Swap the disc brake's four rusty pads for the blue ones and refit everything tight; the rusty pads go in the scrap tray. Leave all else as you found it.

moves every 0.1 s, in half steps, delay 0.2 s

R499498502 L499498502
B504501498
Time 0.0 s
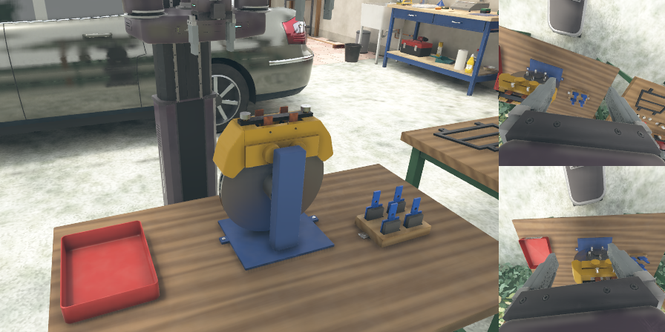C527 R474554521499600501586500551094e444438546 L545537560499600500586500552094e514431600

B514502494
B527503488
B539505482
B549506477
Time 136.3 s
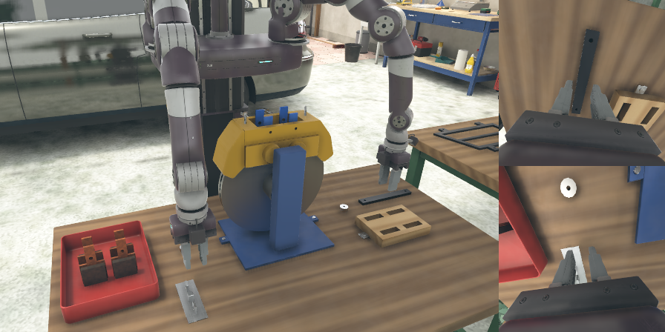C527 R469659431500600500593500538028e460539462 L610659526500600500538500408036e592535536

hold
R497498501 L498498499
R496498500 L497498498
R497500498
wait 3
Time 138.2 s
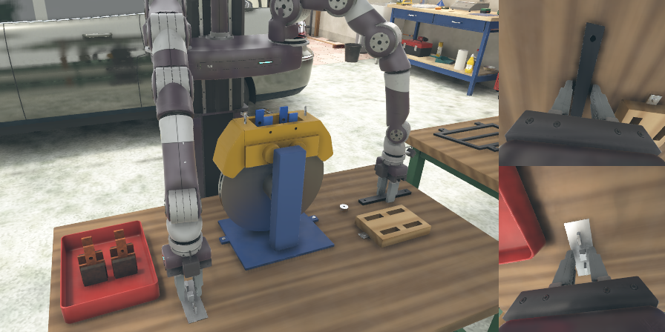C527 R467668415500600500592500539028e456565465 L610670525500600500538500408036e592545536

hold
hold
hold
R499498502500500500472
hold
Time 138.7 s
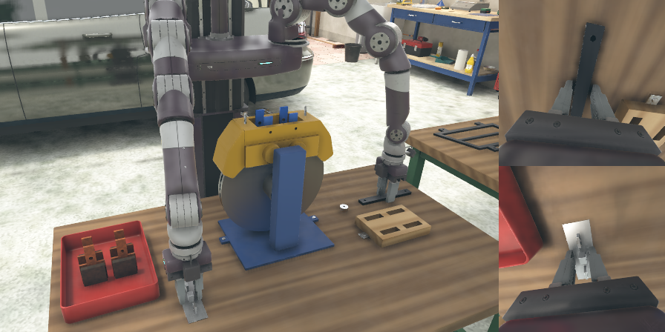C527 R467669415500600500592500539028e456566466 L610670525500600500538500408036e592545536

hold
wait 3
R496494503
R497478501
R499456502500498500500
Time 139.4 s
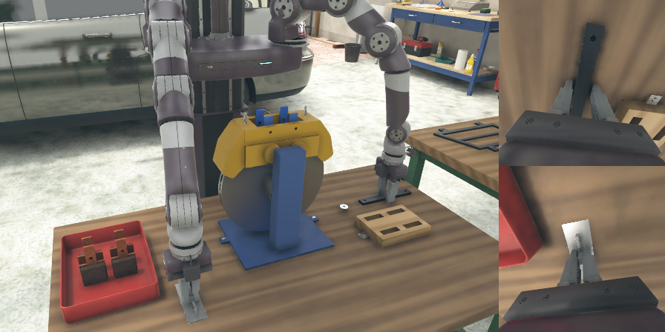C527 R467669415500600500592500539011e456566466 L610670525500600500538500408036e592545536

R502430505500492500500
R504410509500484500500
R508396518502476501500
R515388527502468501500
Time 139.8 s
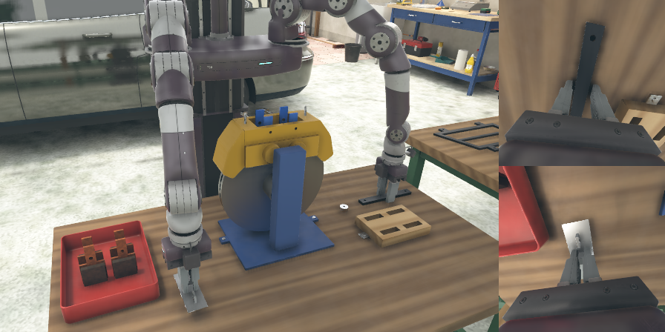C527 R468656415500600499590501544011e457546461 L610670525500600500538500408036e592545536

R521388532502464501500
R522388535502462501500
R521390537503462499500
R523390536503462499500
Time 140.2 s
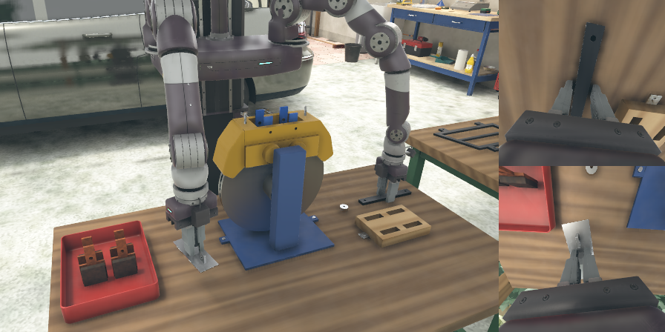C527 R472633421500600499576501565011e460520462 L610670525500600500538500408036e592545536

R523390536502462501500
R523392536502462501500
R522390535502462501500
R523390536502462501500
